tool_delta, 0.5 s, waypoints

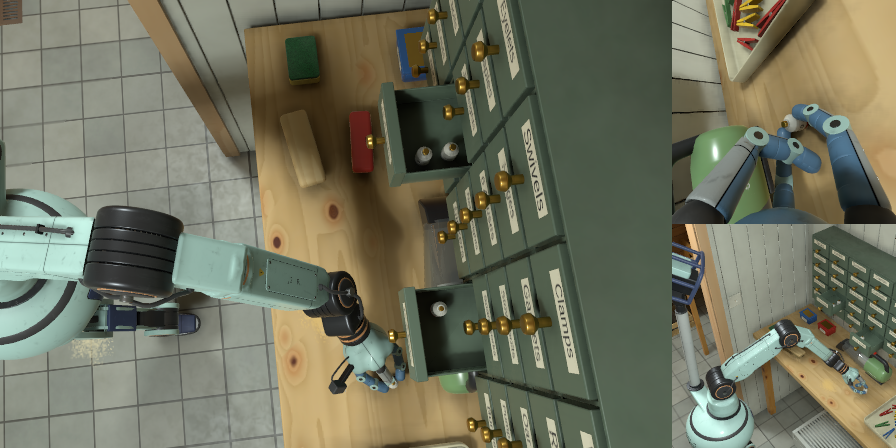R 104 1091 -88, 47 64 -61, -32 77 55, 30, tips 0 28 102, 17 9 150, -18 10 150. Camera 1128, 0 98 19, 100 0 0

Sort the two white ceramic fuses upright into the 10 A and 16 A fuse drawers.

R499492494500500500483t500499501i493497497m507497497
